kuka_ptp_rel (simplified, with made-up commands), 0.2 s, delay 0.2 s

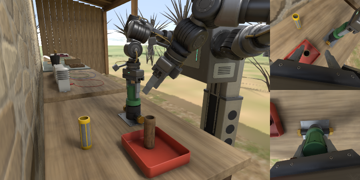R joints 107 -16 -105 77 -74 20 160, 476 101 129, 0 0 -100, 40 -92 0, 54. L joints 126 73 -111 132 -60 7 110, 463 327 219, 41 -39 -83, -69 -72 0, 70. Torso joints 714. Base. Camera 657 880 373, -23 -94 -27, -97 24 0

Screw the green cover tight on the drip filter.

R: PTP_REL {A1 -0.03, A2 -0.19, A3 -0.12, A4 -0.38, A5 -0.01, A6 0.13, A7 -0.19}
R: GRIP(68.4)
L: PTP_REL {A1 -0.10, A2 0.08, A3 -0.06, A4 -0.21, A5 0.06, A6 0.06, A7 -0.27}
